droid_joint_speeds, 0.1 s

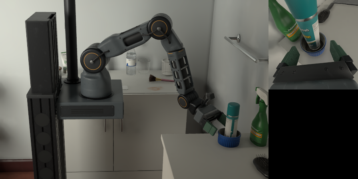R joints 13 55 108 -136 55 -13, 572 -223 56, 59 -71 -38, -77 -64 0, 94. Torso joints 541. Camera 120 -1574 728, 7 93 -35, 100 -6 2

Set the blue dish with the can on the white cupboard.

[0.11, 0.25, -0.37, -0.06, -0.12, -0.08, 0.00, 0.000]
